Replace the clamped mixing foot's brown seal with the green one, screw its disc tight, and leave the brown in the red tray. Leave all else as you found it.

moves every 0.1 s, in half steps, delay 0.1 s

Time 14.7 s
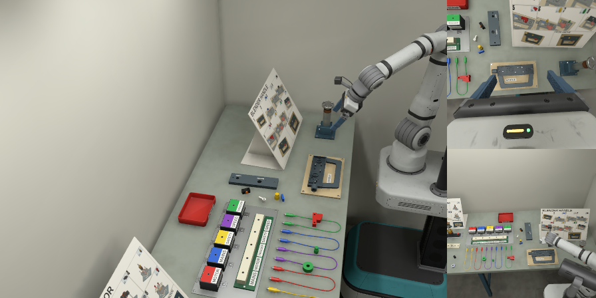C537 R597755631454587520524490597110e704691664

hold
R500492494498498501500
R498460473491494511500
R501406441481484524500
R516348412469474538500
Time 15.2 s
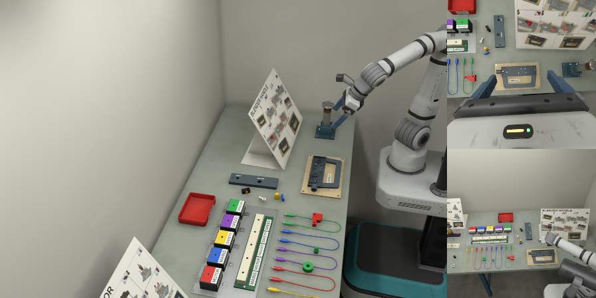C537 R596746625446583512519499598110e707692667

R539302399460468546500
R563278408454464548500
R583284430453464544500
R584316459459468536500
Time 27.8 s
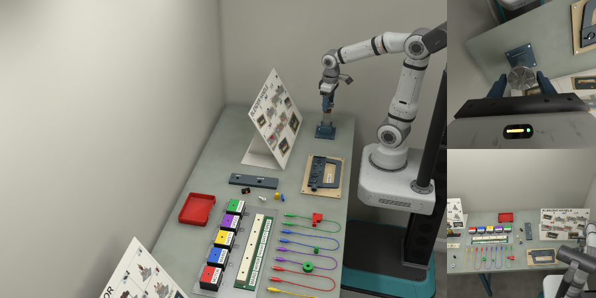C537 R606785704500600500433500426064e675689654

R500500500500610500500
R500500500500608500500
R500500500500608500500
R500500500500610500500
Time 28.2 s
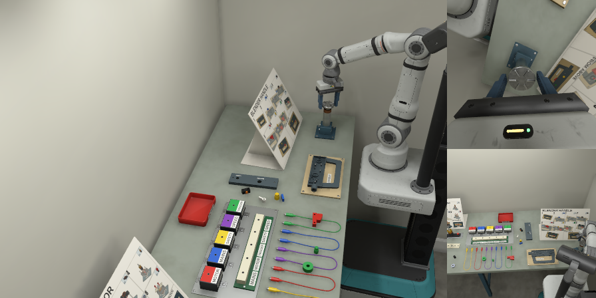C537 R606785705500600500400500496064e675689654

R500500500500610500500
R500498500500610500500
R500500500500610500500
R500500500500610500500
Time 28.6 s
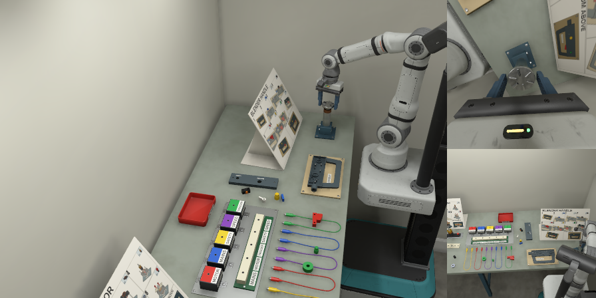C537 R606785705500600500428500570064e675689654

R500500500500610500500
R500500500500610500500
R500500500500606500500
R500498500500592500500
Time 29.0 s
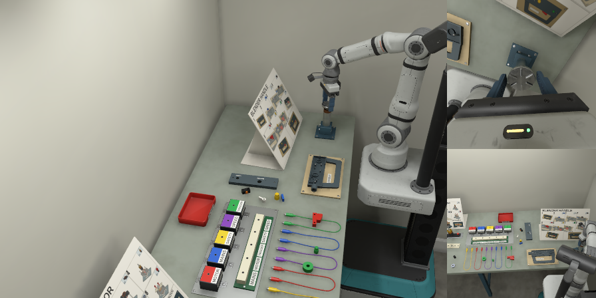C537 R606785704500600500500500600064e675689654

R500498500500572500500
R500500500500540500500
hold
hold
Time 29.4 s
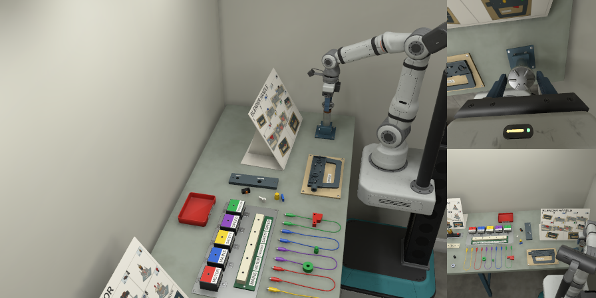C537 R606785705500600500533500594064e675689654

hold
R502500499500496500460
R502500499500488500460
R500500500500468500460
R500498500500444500460
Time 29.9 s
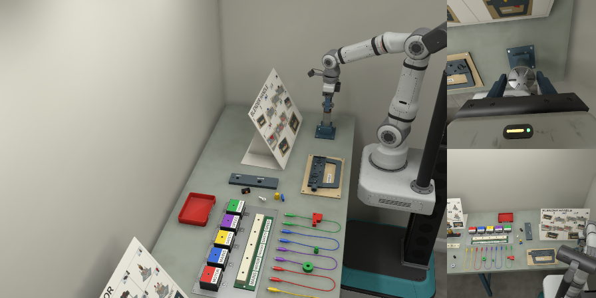C537 R606785704500600500527500596058e675689654

R499498498500418500460
R499498498500400500490
R499498498500392500490
R499498498500390500490
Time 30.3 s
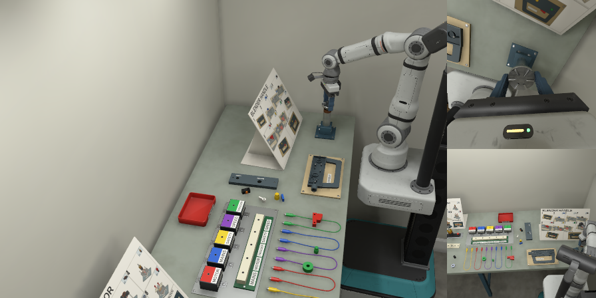C537 R607785705500600500465500594055e675689654

R499498498500390500500
R500498497500390500500
R500498497500390500500
R500498497500390500500
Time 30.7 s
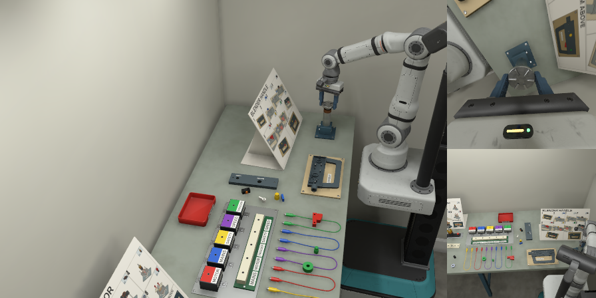C537 R606785705501600500408500540055e675689654

R500498497500390500500
R500498497498390501500
R502498496498390501500
R502498496500390500500
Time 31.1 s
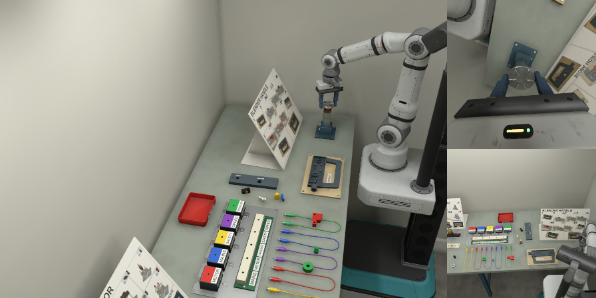C537 R606785705500600500408500462055e675689654

R503498497500390500500
R503498497500390500500
R503498497500390500500
R503498497499390498500
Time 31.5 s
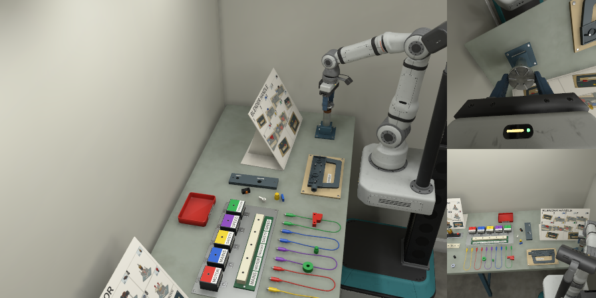C537 R606785705500600500464500407055e675689654

R503498497499390498500
R503498497500390500500
R504498499500390500500
R503498500500392500500
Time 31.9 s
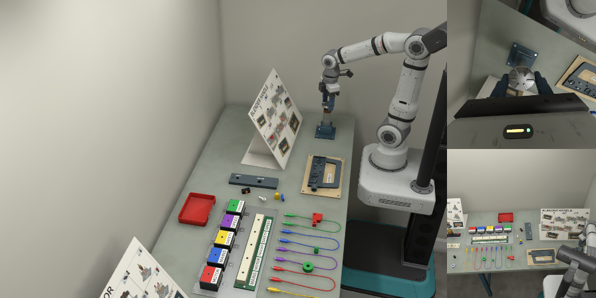C537 R606785704500600500542500409055e675689654

R503498500500392500500
R503498500500390500500
R503498500500390500500
R503498500500390500500
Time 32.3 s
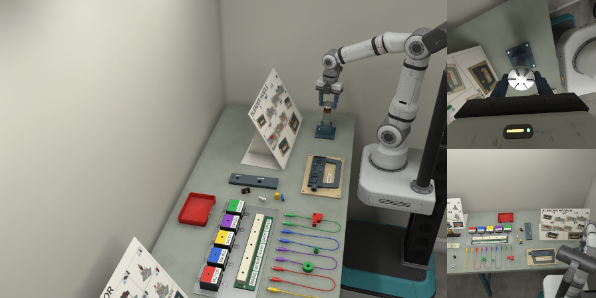C537 R606785704500600500595500467055e675689654

R501498502500390500500
R501498502500392500500
R501498502500408500500
R500498500500430500500
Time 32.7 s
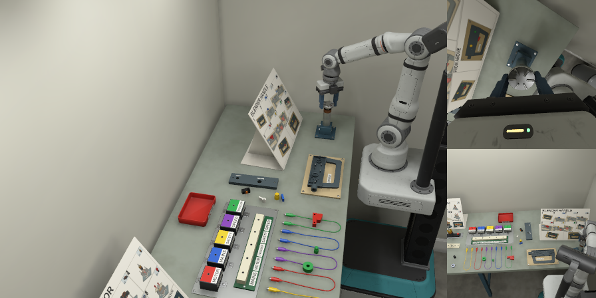C537 R606785704500600500590500544055e675689654

R500500500500460500500
hold
hold
hold
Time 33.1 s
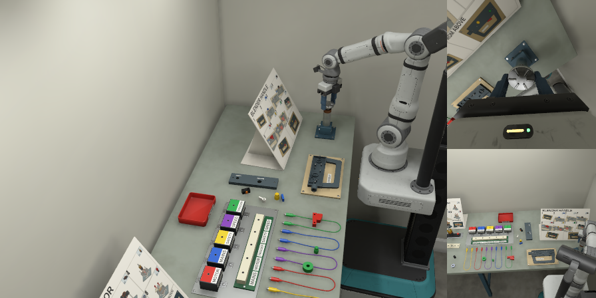C537 R606785704500600500576500564055e675689654

R500500500500504500510
R500500500500510500500
R500500500500532500500
R500498500500556500500
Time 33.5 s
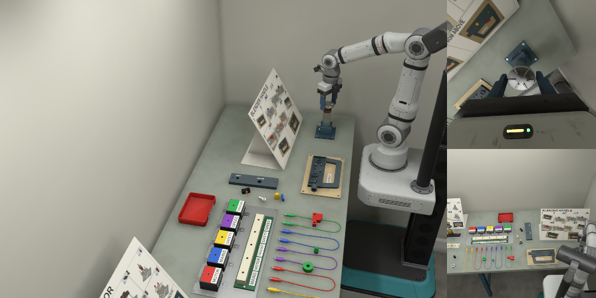C537 R606785704500600500583500556065e675689654

R500498500500582500500
R500500500500600500500
R500500500502610499500
R500500500502610499500
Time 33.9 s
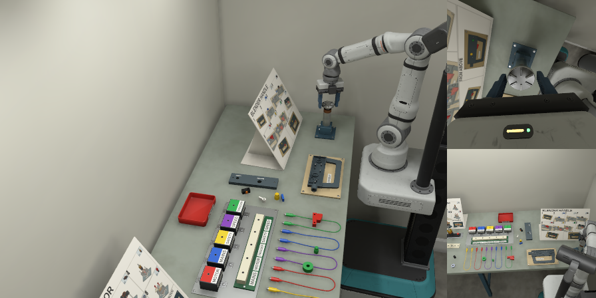C537 R606785704500600500600500491065e675689654

R500500500500610500500
R500500500500610500500
R500500500500610500500
R500500500500610500500
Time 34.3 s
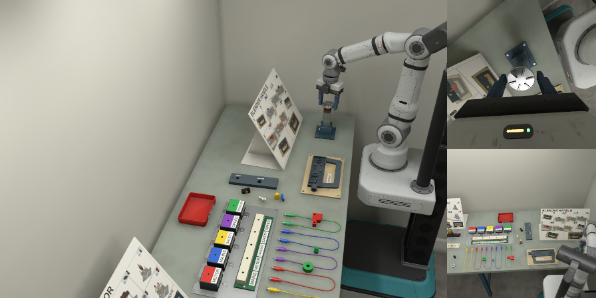C537 R606785704500600500562500422065e675689654

R500500500500610500500
R500500500500610500500
R500500500500610500500
R500498500500612500500
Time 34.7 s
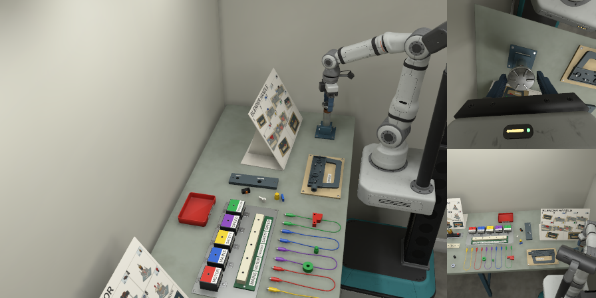C537 R606785704500600500486500401065e675689654

R500498500500612500500
R500500500500610500500
R500500500500610500500
R500500500500610500500
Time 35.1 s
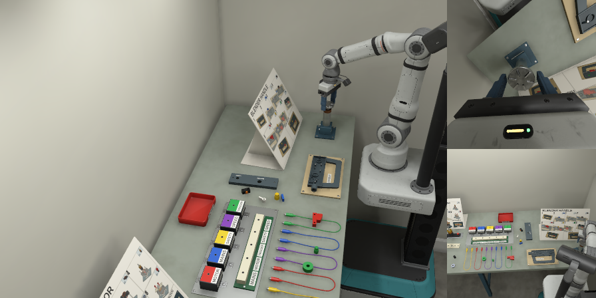C537 R606785704501600500418501442065e675689654

R500500500500610500500
R500500500500610500500
R500500500500610500500
R500500500501610502500
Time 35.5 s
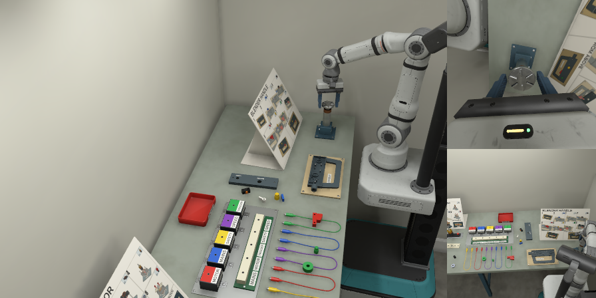C537 R606785704501600500402501519065e675689654

R500500500501610502500
R500498500500610500500
R500500500500610500500
R500500500500610500500
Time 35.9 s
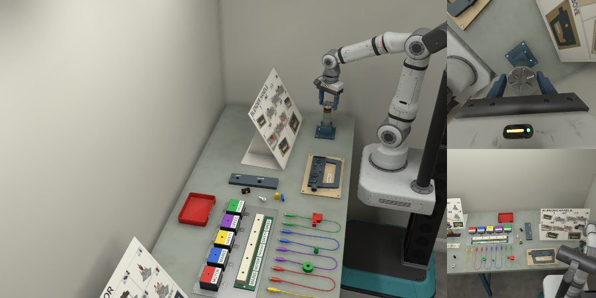C537 R606785704500600500446500584065e675689654

R500500500500610500500
R500500500500608500500
R500500500500592500500
R500498500500572500500
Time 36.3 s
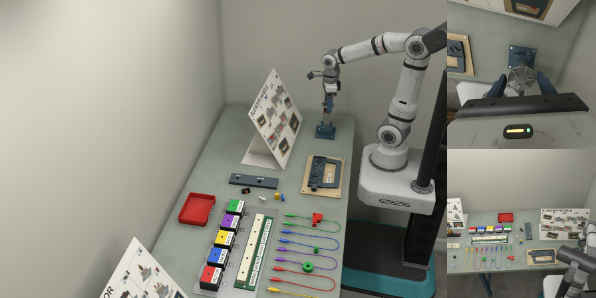C537 R606785704500600500519500598065e675689654

R500498500500540500500
R500500500500514500500
hold
hold
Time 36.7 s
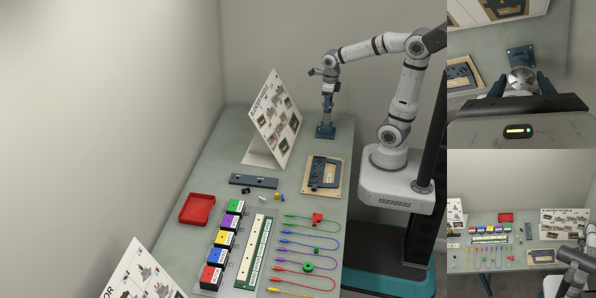C537 R606785704500600500536500593065e675689654

R500500500500496500460
R500500500500488500460
R500500500500466500460
R500500500500444500500
R500500500500418500460
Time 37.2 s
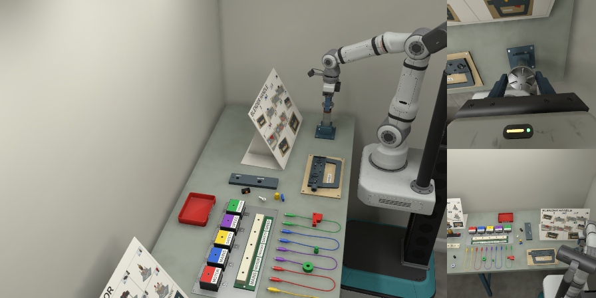C537 R607785704500600500520500598056e675689654

R499500498500400500490
R499500498500392500490
R499500498500390500490
R499500498500388500500
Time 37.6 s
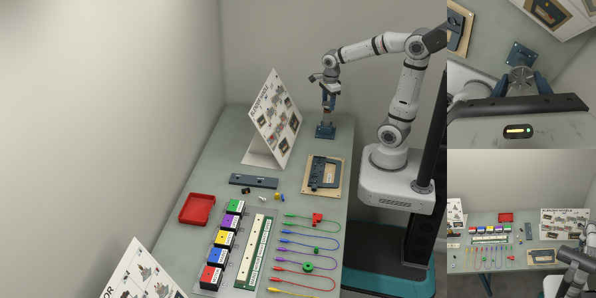C537 R606785705500600500450500587055e675689654

R500500497500388500500
R500500497500390500500
R500500497500390500500
R500500497500390500500
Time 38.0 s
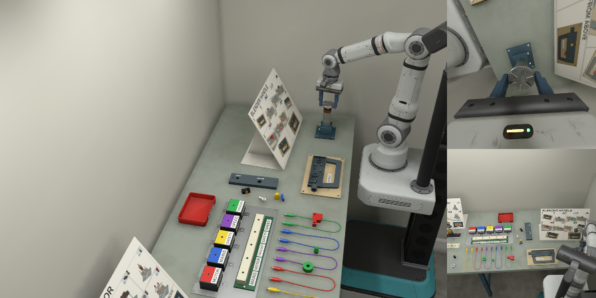C537 R606785705500600500403500523055e675689654

R500500497500390500500
R502500496500388500500
R502500496500388500500
R503500497499390498500
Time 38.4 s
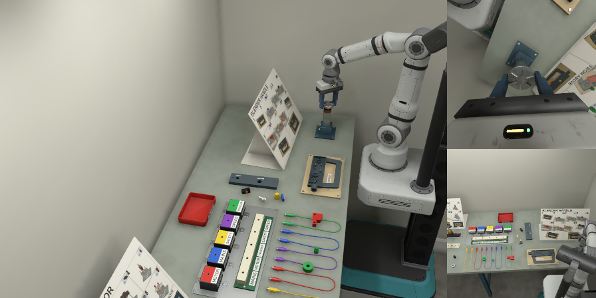C537 R606785705500600500416500445055e675689654

R503500497499390498500
R503500497500390500500
R503500497500390500500
R503500497499388498500
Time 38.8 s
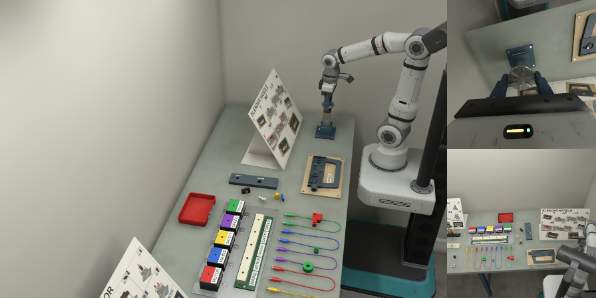C537 R606785705500600500481500402055e675689654

R503500497499388498500
R504500499500390500500
R503500500500390500500
R503500500502390499500
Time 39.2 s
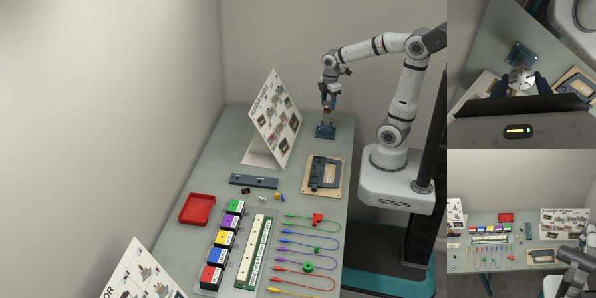C537 R606785704500600500558500419055e675689654

R503500500502390499500
R503500500500388500500
R503500500500388500500
R501500502500390500500
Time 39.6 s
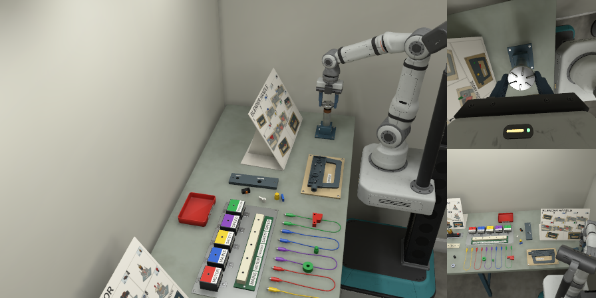C537 R606785704500600500599500487055e675689654

R501500502500394500500
R501500502500408500500
R500500500500428500500
R500500500500458500500
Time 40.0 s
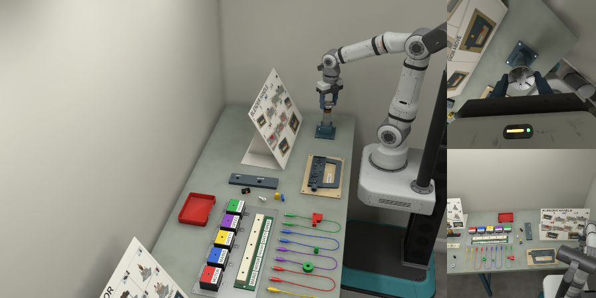C537 R606785704500600500583500555055e675689654

hold
hold
hold
R500500500500504500510
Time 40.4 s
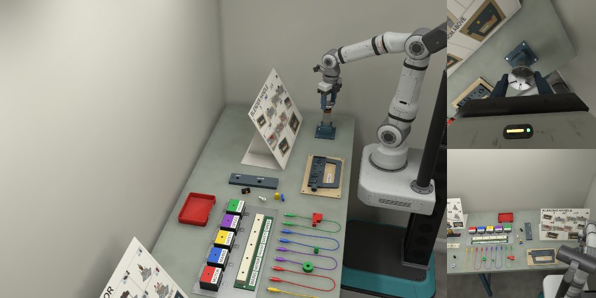C537 R606785704500600500576500565055e675689654

R500500500500512500509
R500500500500534500500
R500500500500556500500
R500498500500582500500
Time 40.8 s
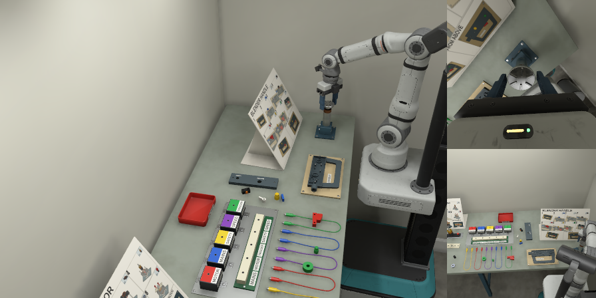C537 R606785704500600500589500545064e675689654

R500498500500600500500
R500500500500610500500
R500500500500612500500
R500500500500612500500
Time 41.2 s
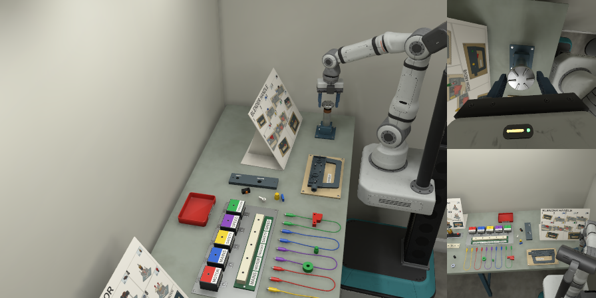C537 R606785704500600500595500470064e675689653

R500500500500610500500
R500500500500610500500
R500500500500610500500
R500500500499612498500
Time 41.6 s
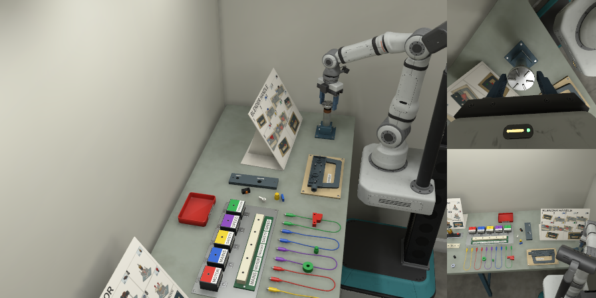C537 R606785704500600500544500410064e675689653

R500500500499612498500
R500500500500610500500
R500498500500610500500
R500498500500612500500
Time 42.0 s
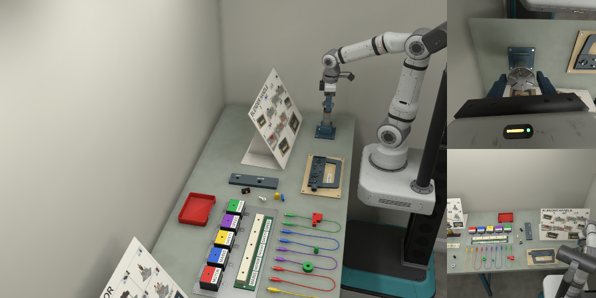C537 R606784704500600500465500406064e675689653

R500500500500612500500
R500500500500610500500
R500500500500610500500
R500500500500612500500
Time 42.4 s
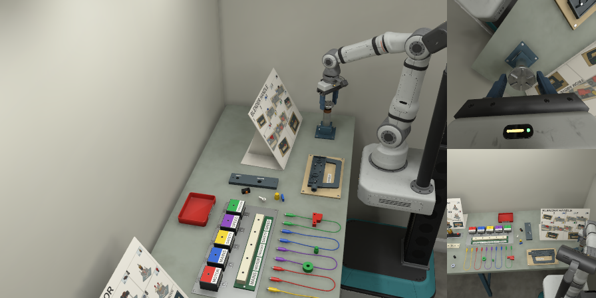C537 R606784704500600500408500461064e675689654

R500500500500612500500
R500500500500610500500
R500500500500610500500
R500500500500612500500
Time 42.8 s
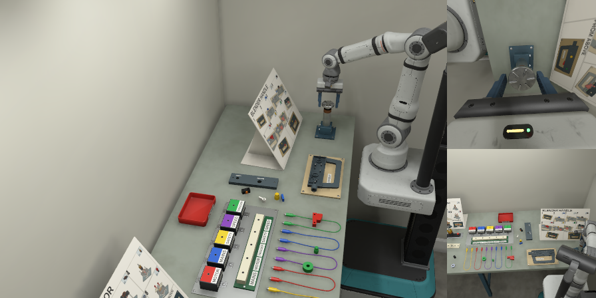C537 R606785704500600500409500541064e675689654

R500500500500612500500
R500500500500610500500
R500500500500610500500
R500498500500612500500
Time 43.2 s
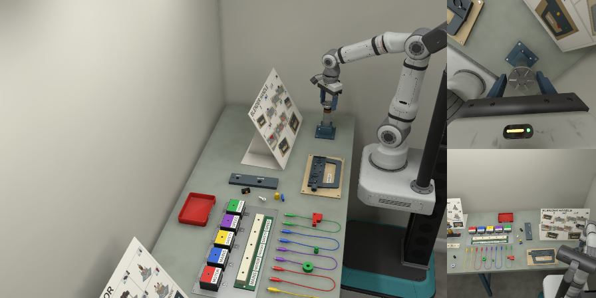C537 R606785704500600500467500594064e675689654

R500500500500608500500
R500500500500592500500
R500500500500572500500
R500498500500542500500
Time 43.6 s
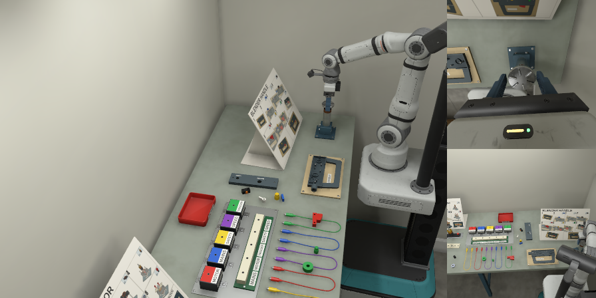C537 R606785704500600499534500594064e675689654

hold
R500500500
hold
R500500500500500500460
R500500500500496500460
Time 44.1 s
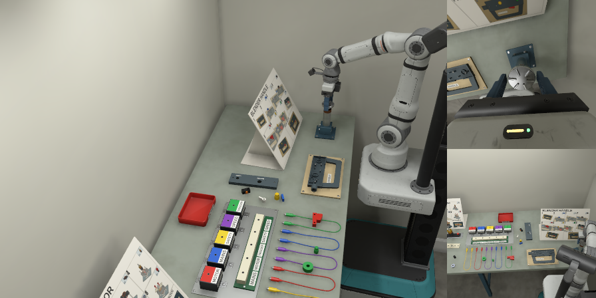C537 R606785704500600500540500592064e675689654

R500500500500488500460
R500500500500468500460
R500500500500444500490
R500500500500416500490
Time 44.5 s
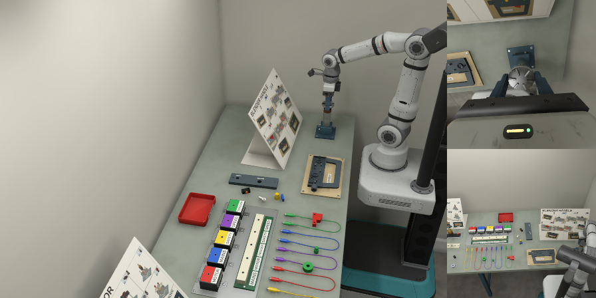C537 R607785704500600500518500598055e675689654

R499500498500398500490
R499500498500390500500
R499500498500390500500
R499500498500390500500
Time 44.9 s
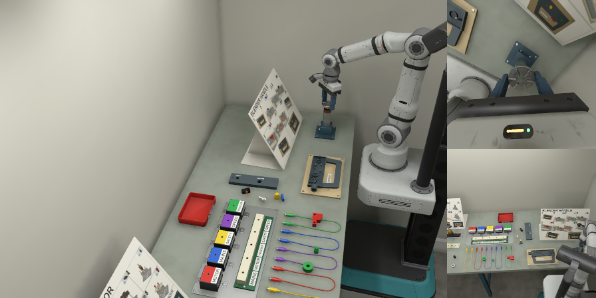C537 R606785705501600500444500583055e675689654

R500500497500388500500
R500500497500388500500
R500500497500388500500
R500500497498390501500
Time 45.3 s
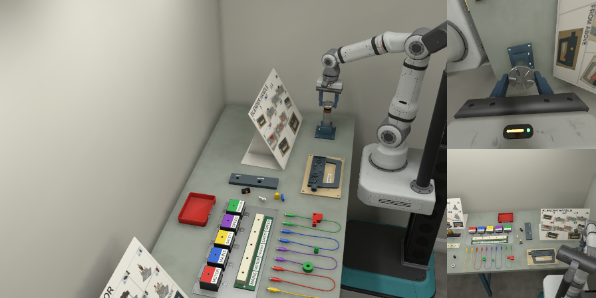C537 R606784705500600500401500516055e675689654

R500500497498390501500
R502500496500388500500
R502500496500388500500
R502500496500388500500
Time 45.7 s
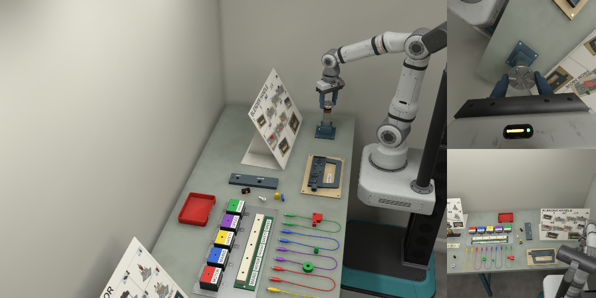C537 R606784705500600500421500439055e675689654

R503500497500388500500
R503500497500390500500
R503500497499390498500
R503500497499388498500
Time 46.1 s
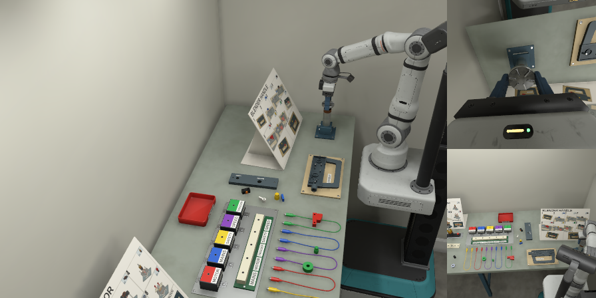C537 R606784705500600500490500401055e675689654

R503500497499388498500
R504500499500390500500
R503500500500390500500
R503500500500388500500
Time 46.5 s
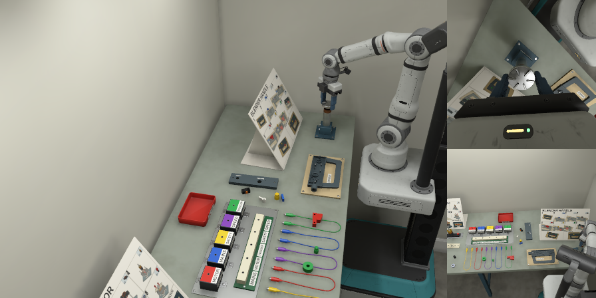C537 R606784704500600500566500424055e675689653

R503500500500388500500
R503500500500388500500
R503500500500388500500
R501500502500390500500
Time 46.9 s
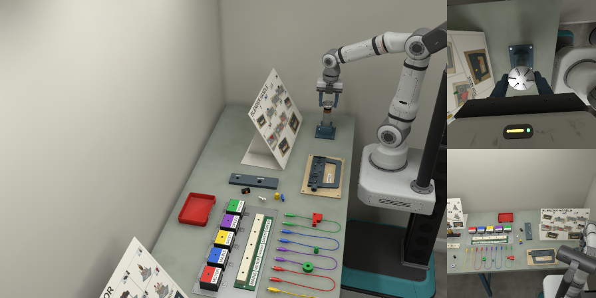C537 R606784704500600500600500497055e675689653

R501500502500392500500
R501500502500406500500
R500500500500428500500
R500500500500460500500
